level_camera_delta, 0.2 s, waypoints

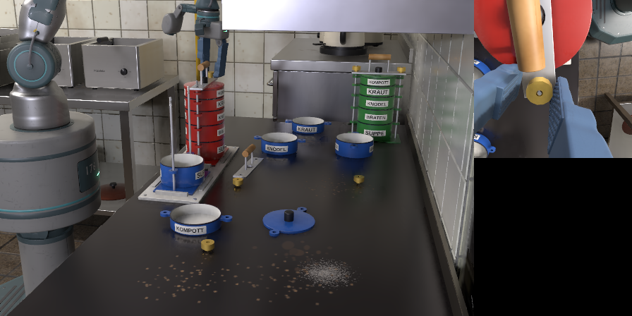R -89 267 1582, -6 100 4, -84 -7 54, 33. Base. Camera 505, 0 32 95, 100 0 0

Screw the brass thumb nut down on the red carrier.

R498500493500437500500 B500500500
